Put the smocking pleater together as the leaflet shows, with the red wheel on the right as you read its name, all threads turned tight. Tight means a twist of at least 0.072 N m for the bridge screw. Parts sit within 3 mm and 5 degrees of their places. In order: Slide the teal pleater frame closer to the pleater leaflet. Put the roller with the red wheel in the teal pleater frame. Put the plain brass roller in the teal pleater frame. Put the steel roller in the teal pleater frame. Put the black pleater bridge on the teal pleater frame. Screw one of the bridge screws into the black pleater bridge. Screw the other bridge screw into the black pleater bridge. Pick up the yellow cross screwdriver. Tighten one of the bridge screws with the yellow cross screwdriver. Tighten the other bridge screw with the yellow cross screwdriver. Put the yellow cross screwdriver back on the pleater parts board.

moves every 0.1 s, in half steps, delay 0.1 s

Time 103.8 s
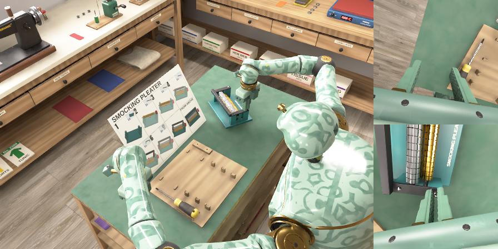C546 R555754522500600500572500569008e628699520 L453732390500600500549500587052e480686323

hold
R501500497500508500500
R501500497500550500500
R501500497500596500500
R501500497500620500500
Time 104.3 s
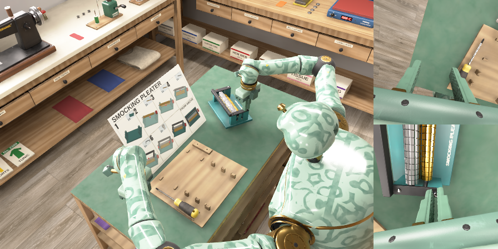C546 R555754522500600500581500559008e628699520 L453732390500600500549500587052e480686323

R501500497500624500500
R501500497500624500500
R499498498501626502500e501502502
R499498498501624502500
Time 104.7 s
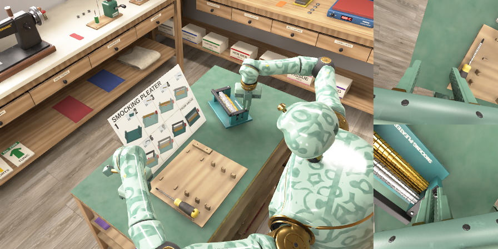C546 R556754522501600500594499465008e628701520 L453732390500600500549500587052e480686323

R498498497501624502500
R496498498501624502500
R497498499500624500500
R497498499500624500500e501498502
